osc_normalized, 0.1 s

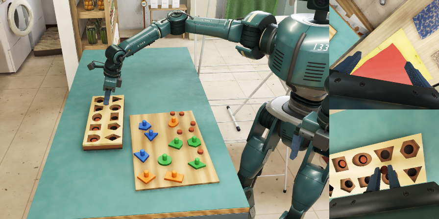R 516 -583 75, 20 -16 -97, -62 -79 1, 19. L 479 254 240, 0 0 -100, 0 100 0, 110. Base. Camera 1133 421 755, -58 -62 -53, -73 69 0

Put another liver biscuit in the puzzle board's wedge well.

[0.042, -0.054, -0.013, 0.004, 0.003, -0.006, 0.69, 0.000, 0.000, 0.000, 0.000, 0.000, 0.000, -1.00, 0.000, 0.000, 0.000]
